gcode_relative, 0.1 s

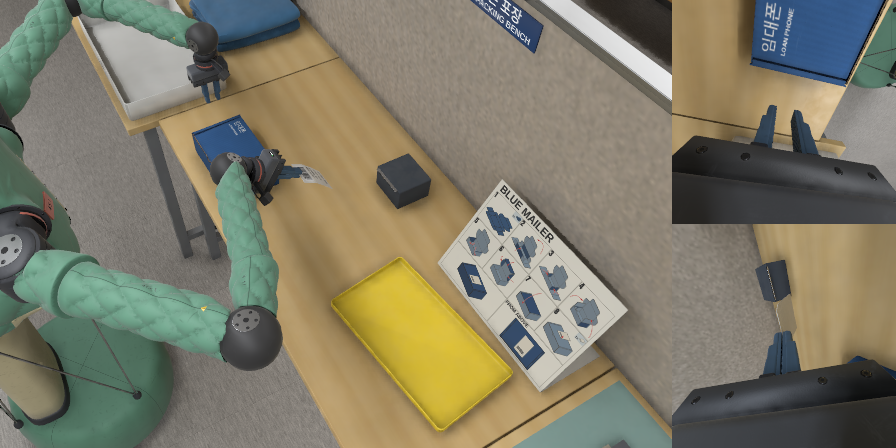R 745 -184 190, 86 2 -51, -51 -1 -86, 0. L 680 247 144, -1 0 -100, -100 -2 1, 22. Base. Camera 285 -1201 1421, 30 53 -79, 87 -49 1

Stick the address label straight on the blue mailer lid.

T1 G91 G1 X-11.7 Y21.0 Z-0.3 A0.0 B0.0 C0.0 S0.4
T2 G91 G1 X0.3 Y0.4 Z-0.3
